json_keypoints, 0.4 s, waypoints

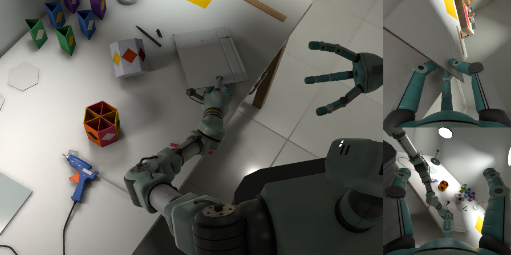R 365 -80 460, 14 97 -19, 99 -14 -1, 142, tips 0 -82 147, 71 41 147, -71 41 147. L 630 38 57, 88 -36 -31, 31 -5 95, 4, tips 0 12 147, 7 -6 146, -7 -6 146. Camera -145 352 1375, 43 -13 -89, -20 -98 5
{"right": {"points": [348.3, -196.6, 483.2, 284.3, -68.6, 461.2, 444.8, -91.2, 459.8], "thumb": [0.0, -81.8, 146.7], "index": [70.7, 40.8, 146.7], "middle": [-70.7, 40.8, 146.7]}, "left": {"points": [524.3, 81.2, 94.5, 633.9, 37.9, 68.9, 626.2, 39.0, 45.8], "thumb": [0.0, 11.5, 146.5], "index": [7.3, -6.2, 145.6], "middle": [-7.1, -6.1, 146.1]}}

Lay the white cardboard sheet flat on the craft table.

{"right": {"points": [348.4, -196.7, 483.2, 284.5, -68.7, 461.1, 445.0, -91.4, 459.8]}, "left": {"points": [525.4, 56.3, 104.1, 641.0, 34.7, 65.7, 609.6, 39.6, 15.0], "thumb": [0.0, 28.4, 146.4], "index": [23.9, -14.1, 146.2], "middle": [-23.2, -13.9, 146.8]}}
